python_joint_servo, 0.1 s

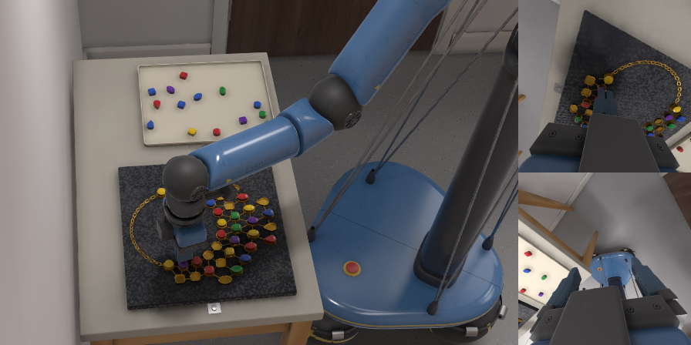R joints -27 28 87 0 -114 27, 532 13 141, 0 0 -100, 0 -100 0, 94. L joints 63 28 70 0 -98 -14, 320 679 52, 0 0 -100, 75 -66 0, 2. Torso joints 760. Base. Camera -69 1437 1387, 21 -58 -79, -90 -44 9
right.servo_j([-0.466, 0.481, 1.510, 0.000, -1.991, 0.466])
right.gripper.move(0.094)
left.servo_j([1.091, 0.485, 1.223, -0.001, -1.710, -0.245])
left.gripper.move(0.002)
torso.move(0.760)
base.move(0.000, 0.000, 0.000)

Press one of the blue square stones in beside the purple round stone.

right.servo_j([-0.467, 0.485, 1.499, -0.001, -1.986, 0.467])
left.servo_j([1.039, 0.440, 1.298, -0.001, -1.744, -0.246])
left.gripper.move(0.020)
base.move(0.000, -0.001, 0.000)
